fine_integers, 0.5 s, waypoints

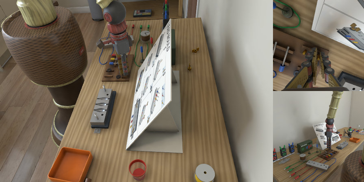R 515 -203 43, -1 0 -100, 53 -85 -1, 6. Camera 788 -915 672, -22 67 -71, 97 21 -10
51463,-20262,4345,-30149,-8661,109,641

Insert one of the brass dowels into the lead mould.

50840,-22548,9743,-30481,-7470,82,0
